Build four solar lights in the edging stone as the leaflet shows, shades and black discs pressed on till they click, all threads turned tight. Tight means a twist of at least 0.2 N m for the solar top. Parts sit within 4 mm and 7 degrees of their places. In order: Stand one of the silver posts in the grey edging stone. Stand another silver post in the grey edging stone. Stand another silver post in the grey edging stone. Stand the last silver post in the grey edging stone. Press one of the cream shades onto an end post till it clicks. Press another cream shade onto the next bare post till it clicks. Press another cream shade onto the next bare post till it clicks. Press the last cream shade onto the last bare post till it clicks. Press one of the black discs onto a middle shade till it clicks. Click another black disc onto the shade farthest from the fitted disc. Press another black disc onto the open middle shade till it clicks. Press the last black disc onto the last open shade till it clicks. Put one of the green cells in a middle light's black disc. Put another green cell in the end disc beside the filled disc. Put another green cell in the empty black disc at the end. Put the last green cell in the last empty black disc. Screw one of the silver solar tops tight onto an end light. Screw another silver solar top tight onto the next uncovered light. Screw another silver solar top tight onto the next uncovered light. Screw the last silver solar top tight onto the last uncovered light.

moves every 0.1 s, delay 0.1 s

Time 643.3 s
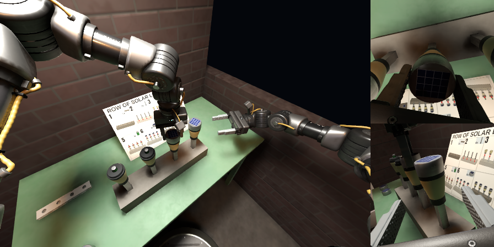C544 R533613355401507487487500599080e627583301 L487610335501600500400501500058e434511316

L500501500501560501500e509488493
L499501500501559500500
L499501500501560500500e509487492
L499501500501560501500
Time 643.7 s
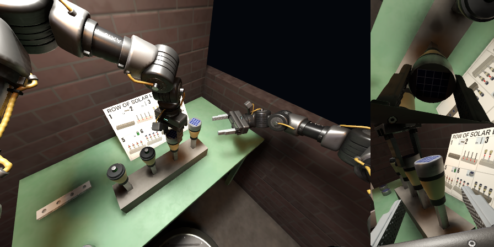C544 R533613355401507487487500599080e627583301 L487610335501600500431501573058e437507313

L500501501501560501500
L500501501501559500500
L500501501501559500500e503497497
L500501501501560500500
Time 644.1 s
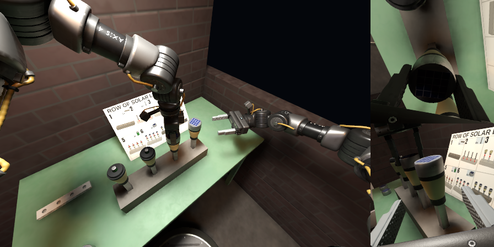C544 R533613355401507487487500599080e627583301 L487610335500600500516500599058e440504311

L500501501501557500500e499501500
L500501501501545500500
L500501500501531500500
L500501500501523500500
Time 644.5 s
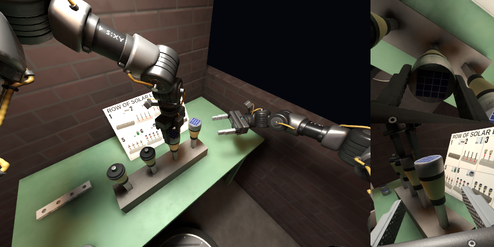C544 R533613355401507487487500599080e628583301 L487610335500600500564500577058e440504311

L500501500501521500500
L500501500501521500500
L500501500500520499500
L500501500500516499500
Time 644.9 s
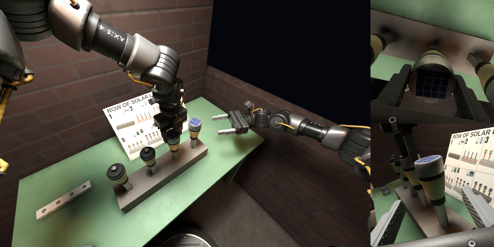C544 R533613355401507487487500599080e628583301 L487610335499600500583500556058e441503310

L500501500500511499500
L500501500500499500500
hold
hold
